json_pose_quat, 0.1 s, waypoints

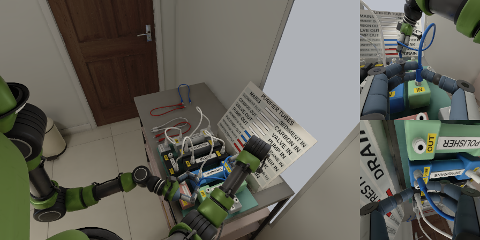R 706 -88 969, -8 42 -90, -96 22 18, 23, tips 0 -21 130, 12 20 130, -12 19 131. L 487 -73 1002, 85 -53 -3, -53 -84 -7, 4, tips 0 10 125, 12 -11 131, -12 -12 132. Base. Camera 152 -313 1757, 49 53 -70, 74 -67 1
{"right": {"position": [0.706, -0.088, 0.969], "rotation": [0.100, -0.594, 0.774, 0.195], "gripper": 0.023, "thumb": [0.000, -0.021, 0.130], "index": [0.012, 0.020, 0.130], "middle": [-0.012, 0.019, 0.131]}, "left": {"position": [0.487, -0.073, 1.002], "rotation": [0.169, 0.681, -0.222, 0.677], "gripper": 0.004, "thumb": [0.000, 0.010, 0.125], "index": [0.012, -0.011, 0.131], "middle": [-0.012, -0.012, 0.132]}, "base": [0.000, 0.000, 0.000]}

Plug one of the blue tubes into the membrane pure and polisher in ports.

{"right": {"position": [0.704, -0.092, 0.976], "rotation": [0.058, -0.610, 0.790, 0.001], "index": [0.012, 0.019, 0.130]}, "left": {"position": [0.487, -0.072, 1.002], "rotation": [0.168, 0.682, -0.221, 0.677], "gripper": 0.000, "thumb": [0.000, -0.003, 0.118], "index": [0.012, 0.003, 0.122], "middle": [-0.012, 0.004, 0.122]}, "base": [0.000, -0.001, 0.000]}
